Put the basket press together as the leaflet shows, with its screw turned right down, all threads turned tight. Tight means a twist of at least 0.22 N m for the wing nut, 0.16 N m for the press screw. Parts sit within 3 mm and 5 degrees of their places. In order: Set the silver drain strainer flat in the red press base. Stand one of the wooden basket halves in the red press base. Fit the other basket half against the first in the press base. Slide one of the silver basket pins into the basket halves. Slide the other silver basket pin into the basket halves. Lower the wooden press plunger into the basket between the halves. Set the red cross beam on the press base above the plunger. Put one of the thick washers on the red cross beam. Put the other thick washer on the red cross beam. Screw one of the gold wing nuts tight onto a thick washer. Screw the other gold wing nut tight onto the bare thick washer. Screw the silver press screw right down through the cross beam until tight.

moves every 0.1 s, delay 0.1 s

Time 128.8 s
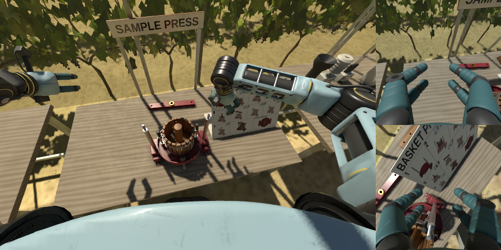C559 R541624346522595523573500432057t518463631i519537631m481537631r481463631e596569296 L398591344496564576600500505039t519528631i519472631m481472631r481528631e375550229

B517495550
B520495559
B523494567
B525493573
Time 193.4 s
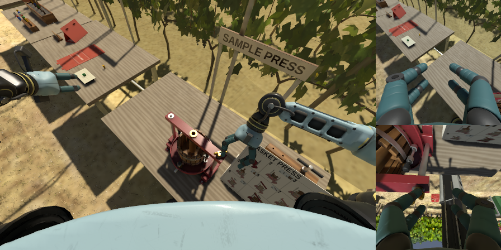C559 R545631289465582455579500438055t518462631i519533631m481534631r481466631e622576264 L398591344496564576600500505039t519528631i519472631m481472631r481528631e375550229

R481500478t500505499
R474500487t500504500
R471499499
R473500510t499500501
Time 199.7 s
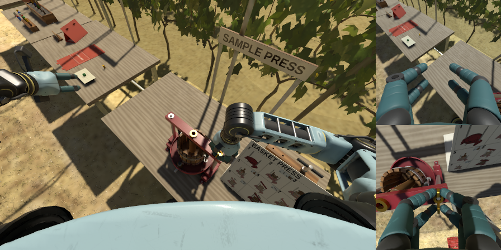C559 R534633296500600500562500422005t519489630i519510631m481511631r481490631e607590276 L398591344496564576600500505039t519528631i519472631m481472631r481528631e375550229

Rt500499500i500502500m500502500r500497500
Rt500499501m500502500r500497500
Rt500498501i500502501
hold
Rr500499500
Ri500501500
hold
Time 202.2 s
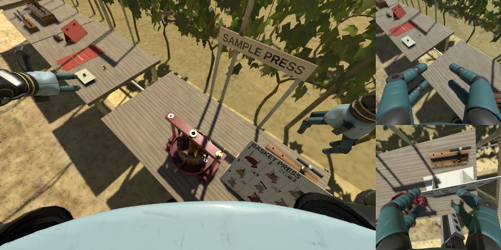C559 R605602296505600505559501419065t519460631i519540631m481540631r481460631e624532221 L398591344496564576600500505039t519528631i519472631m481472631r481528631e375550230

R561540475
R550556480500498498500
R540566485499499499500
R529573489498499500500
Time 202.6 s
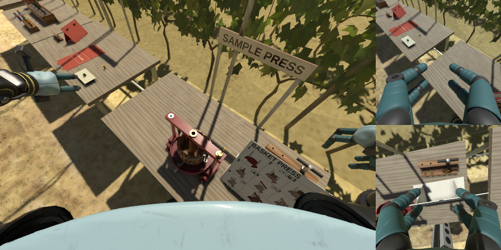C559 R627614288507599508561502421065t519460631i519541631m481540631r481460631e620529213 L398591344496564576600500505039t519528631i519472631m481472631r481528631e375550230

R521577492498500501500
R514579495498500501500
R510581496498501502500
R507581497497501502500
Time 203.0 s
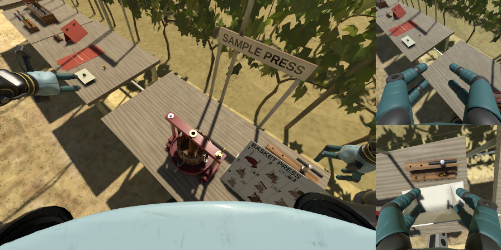C559 R636639285506600506561501421065t519460631i519541631m481540631r481460631e626536223 L398591344496564576600500505039t519528631i519472631m481472631r481528631e375550230

R506581497497501502500
R506580498497500502500
R505579498498500502500
R504569498498500502500
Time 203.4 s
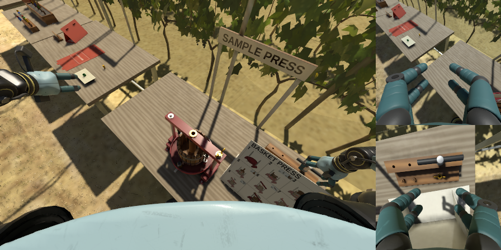C559 R639664284503600503561500420065t519460631i519541631m481540631r481460631e630550238 L398591344496564576600500505039t519528631i519472631m481472631r481528631e375550230

R502555498
R501536498
R499519498500500500500
hold
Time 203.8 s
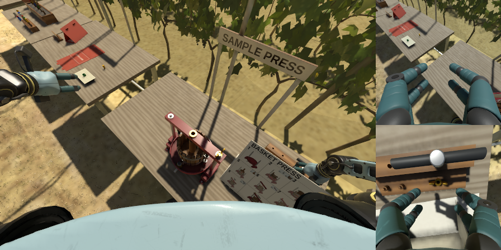C559 R640687284500600500560500420065t519460631i519541631m481540631r481460631e628565248 L398591344496564576600500505039t519528631i519472631m481472631r481528631e375550229

hold
hold
hold
hold
hold
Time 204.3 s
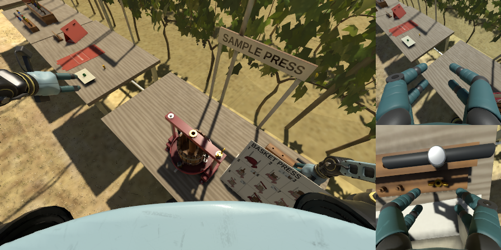C559 R640689284500600500560500420065t519460631i519541631m481540631r481460631e628566249 L398591344496564576600500505039t519528631i519472631m481472631r481528631e375550230

R498499499
hold
hold
hold
R500509499499501500500
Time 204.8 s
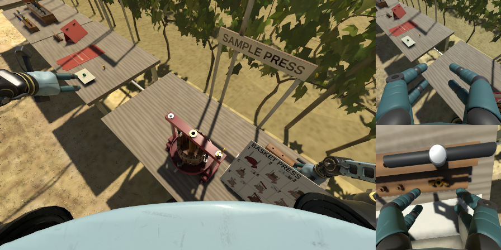C559 R640689284500600500560500420065t519460631i519541631m481540631r481460631e628566249 L398591344496564576600500505039t519528631i519472631m481472631r481528631e375550229

R500518499499502500500
R499525499
R499525500500502500500
R499522499
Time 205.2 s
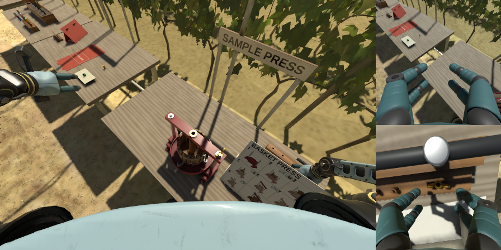C559 R640695284500600499559500419065t519460631i519541631m481540631r481460631e627571252 L398591344496564576600500505039t519528631i519472631m481472631r481528631e375550229

R500518499t500506500i500494500m500494500r500506500e493517510
R500512499t500512500i500488500m500488500r500512500
R501506500t500505500i500496500m500496500r500504500
Rt500504499i500493499m500493499r500507499
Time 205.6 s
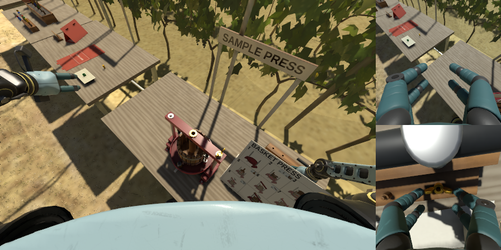C559 R640701284500600499558500419051t519467631i519534631m481534631r481466631e624576255 L398591344496564576600500505039t519528631i519472631m481472631r481528631e375550229

Rt500503499i500493499m500494499r500506499
Rt500505500i500492499m500493499r500507499
Rt500506500m500495499r500505499
Rm500496500r500504500
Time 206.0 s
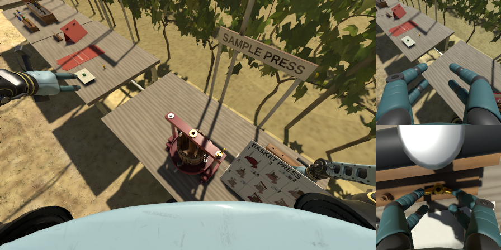C559 R640701284500600500558500419049t519468631i519533631m481528630r481472630e624577255 L398591344496564576600500505039t519528631i519472631m481472631r481528631e375550229

Ri500492499m500498500
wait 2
R500488499
R499474500
R494458507500498500500
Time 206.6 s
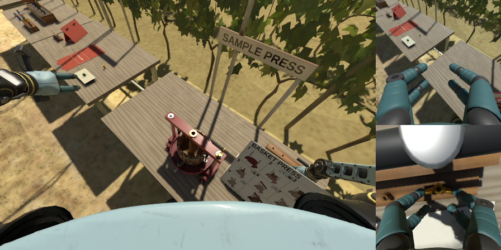C559 R640701284500600500558500419048t519468631i519533631m481525630r481475630e624576255 L398591344496564576600500505039t519528631i519472631m481472631r481528631e375550229

R487449516500495500500
R479445528500492500500
R473444537500490500500
R470444542500488501500
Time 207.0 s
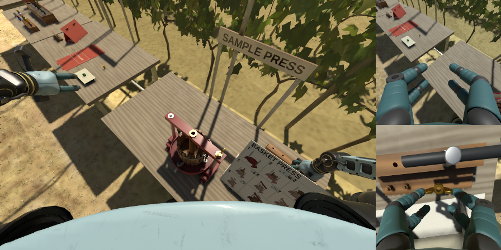C559 R636685288500600500562499421048t519468631i519533631m481525630r481475630e628564250 L398591344496564576600500505039t519528631i519472631m481472631r481528631e375550230

R468444544500487501500
R466445542500487501500
R463446540500487500500
R456448537500486500500
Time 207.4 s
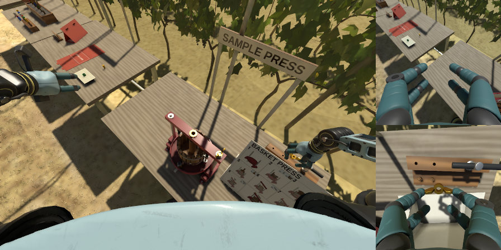C559 R626665303500600500573500431048t519468631i519533631m481525630r481475630e629558247 L398591344496564576600500505039t519528631i519472631m481472631r481528631e375550229

R451451533500485500500
R444454527500484501500
R440457522500484501500
R436461517500483501500
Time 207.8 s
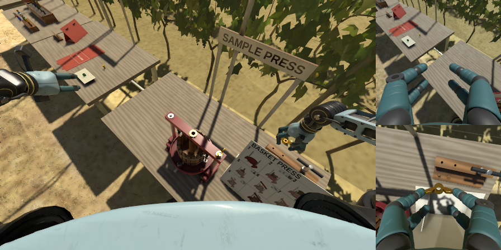C559 R610648315501600500583499445048t519468631i519533631m481525630r481475630e629558250 L398591344496564576600500505039t519528631i519472631m481472631r481528631e375550229

R433464513499483500500
R430468508499483500500e490508533
R429471505500484500500e487506537
R428474502500484501500
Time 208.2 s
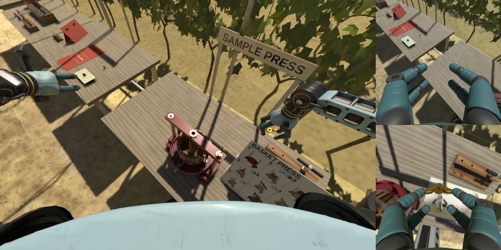C559 R587635320501600499593499463048t519468631i519533631m481525630r481475630e627561258 L398591344496564576600500505039t519528631i519472631m481472631r481528631e375550229

R427477499500484501500
R426479498500484501500
R426480498500484501500
R426481499500484501500
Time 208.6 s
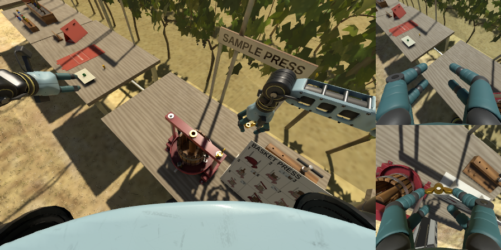C559 R565628321501600500598499479048t519468631i519533631m481525630r481475630e620564273 L398591344496564576600500505039t519528631i519472631m481472631r481528631e375550229

R426482501500483501500
R426485503500483501500
R426487506500482501500
R426490510500482501500e436500540
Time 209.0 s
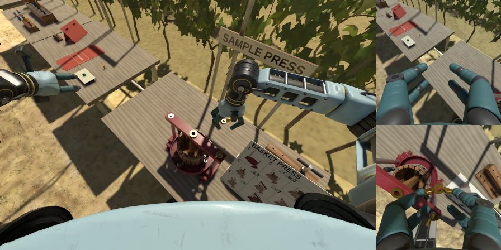C559 R539622321501600500600499499048t519468631i519533631m481525630r481475630e605567290 L398591344496564576600500505039t519528631i519472631m481472631r481528631e375550229

R426493514500482500500e431497535
R428498520500481501500
R430503525501481501500
R433509528501481501500
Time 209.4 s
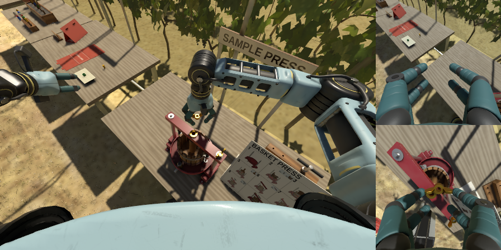C559 R510618326501600499597499523048t519468631i519533631m481525630r481475630e582566303 L398591343496564576600500505039t519528631i519472631m481472631r481528631e376550229

R439513528501482501500
R456519521501487501500
R475524513502492502500
R491519506
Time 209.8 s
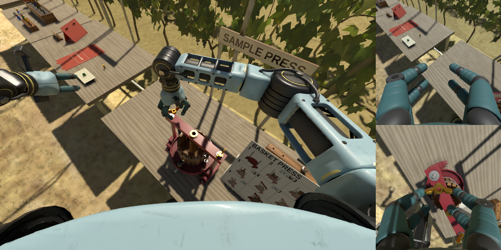C559 R488622335502600498590499543048t519468631i519533631m481525630r481475630e558566306 L398591343496564576600500505039t519528631i519472631m481472631r481528631e376550229

hold
hold
hold
hold
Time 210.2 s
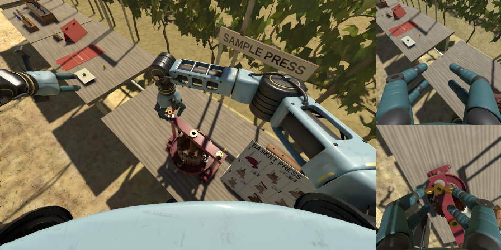C559 R485627337500600500589500546048t519468631i519533631m481525630r481475630e555568305 L398591343496564576600500505039t519528631i519472631m481472631r481528631e376550229

R501500499
hold
R503500499
R504499499
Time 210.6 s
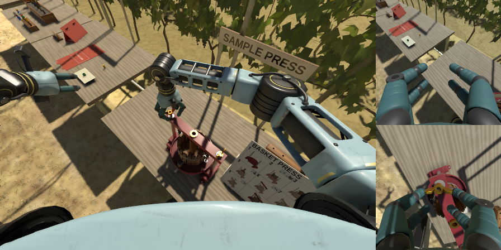C559 R485627337500600500589500546048t519468631i519533631m481525630r481475630e555568305 L398591343496564576600500505039t519528631i519472631m481472631r481528631e376550229

hold
R502499498
hold
hold
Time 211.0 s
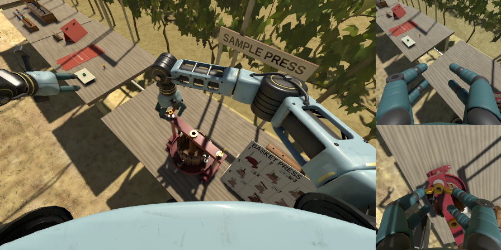C559 R486627337500600500589500546048t519468631i519533631m481525630r481475630e556568305 L398591343496564576600500505039t519528631i519472631m481472631r481528631e376550229

hold
R502502498
R502504498501500501500
R502507498
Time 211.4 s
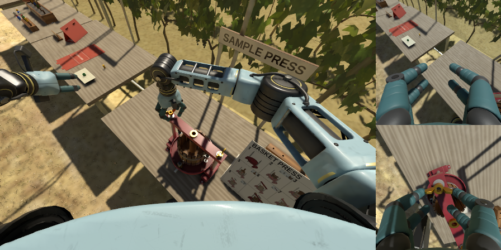C559 R486628337500600500589500546048t519468631i519533631m481525630r481475630e556568305 L398591343496564576600500505039t519528631i519472631m481472631r481528631e376550229

R501508498501503501500
R497507498500522500500
R493503498500543500500
R491501498500558500500
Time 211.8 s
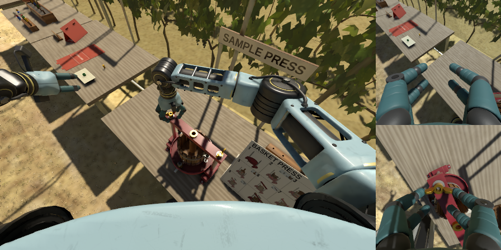C559 R485631337500600500594500533048t519468631i519533631m481525630r481475630e556570305 L398591343496564576600500505039t519528631i519472631m481472631r481528631e376550229

R490500499501563500500
R490500502500565500500
R491500504500565500500
R492500506500565500500
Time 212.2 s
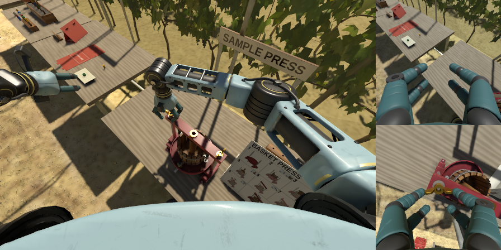C559 R482631337500600501595500469048t519468631i519533631m481525630r481475630e551571304 L398591344496564576600500505039t519528631i519472631m481472631r481528631e376550229

R494500507501562500500
R497500505501544500500
R499500502
R501500500500507500500
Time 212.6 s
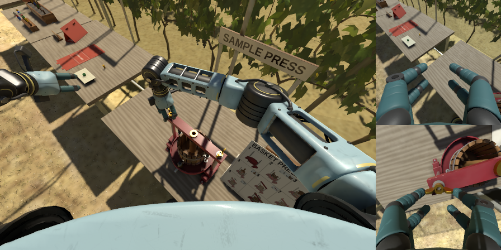C559 R479631340501600501548500412048t519469631i519533631m481525630r481475630e547571303 L398591344496564576600500505039t519528631i519472631m481472631r481528631e376550229

R501500499
hold
Rt500503500i500494500
Rt500501500i500498500
Rt500499500i500501500m500501500r500499500
Rt500497500i500503500m500504500r500496500
Rt500495500i500505500m500506500r500494500
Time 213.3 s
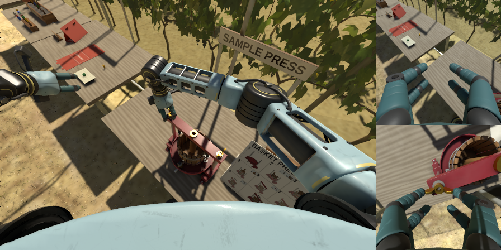C559 R479631340501600500546500411050t519468631i519534631m481525630r481475630e546571303 L398591344496564576600500505039t519528631i519472631m481472631r481528631e376550229

Rt500491500i500509500m500513501r500487501
Rt500495500i500505500
Ri500501500
R502498499t500506500i500494500m500495500r500505500
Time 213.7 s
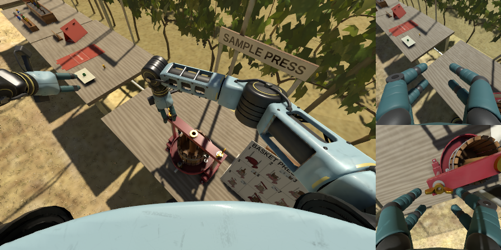C559 R479631339501600500546500411065t519460631i519541631m481535631r481465631e546571303 L398591343496564576600500505039t519528631i519472631m481472631r481528631e376550229

R502492499t500511500i500488500m500495500r500505500
R502486498499499501500t500501500i500498500m500498500r500502500
R503483496496497507500t500504499i500492499m500493499r500507499
R504484493492494513500t500498500i500500499m500501500r500499500
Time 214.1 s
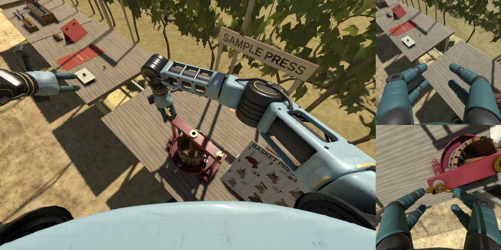C559 R479629339501600500546500411050t519468631i519534631m481534631r481467631e547571303 L398591343496564576600500505039t519528631i519472631m481472631r481528631e376550229

R506488490488491519500m500501500
R507492489485489521500i500502500
R507495488484489523500r500498500
R506496488484489523500
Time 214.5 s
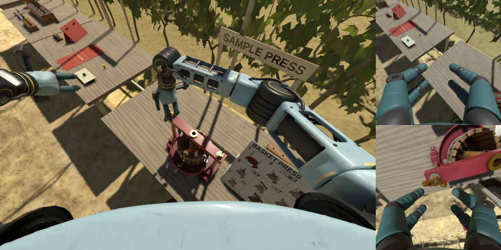C559 R480624337483598487554499416051t519466631i519534631m481533631r481467631e556573304 L398591343496564576600500505039t519528631i519472631m481472631r481528631e376550229

R506499489485490522500
R505503490486491519500
R504509493490493514500
R503513495
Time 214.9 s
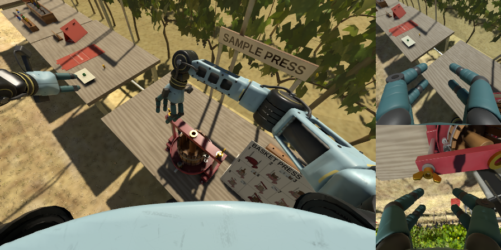C559 R481624333464588469564499423052t519466631i519534631m481534631r481466631e562579302 L398591343496564576600500505039t519528631i519472631m481472631r481528631e376550229

R502515497
R501513498
R501509498500500500500
hold
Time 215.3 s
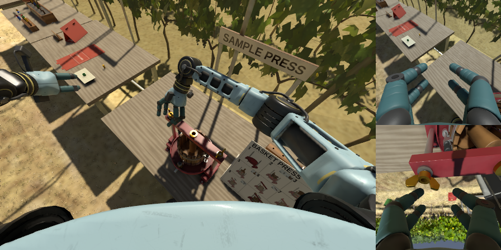C559 R481628332457582461567500426052t519466631i519534631m481534631r481466631e562582301 L398591343496564576600500505039t519528631i519472631m481472631r481528631e376550229

hold
hold
hold
R501498508
R502498517
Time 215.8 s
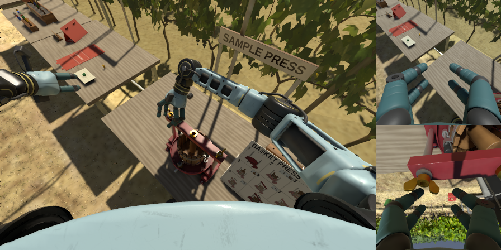C559 R481630331458582461567500426052t519466631i519534631m481534631r481466631e562583301 L398591343496564576600500505039t519528631i519472631m481472631r481528631e376550229

R508498523
R516499521
R525499512
R530499502501501500500
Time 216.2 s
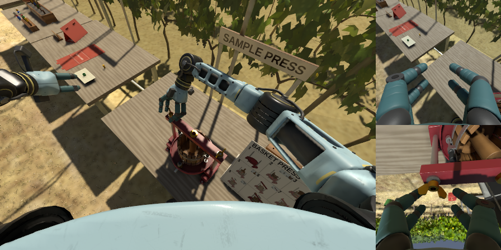C559 R483629337458582461568500426052t519465631i519534631m481534631r481466631e558580302 L398591343496564576600500505039t519528631i519472631m481472631r481528631e376550229

R529499490t500501500e531511495
R524500480
R513500472t500503499
R502500470
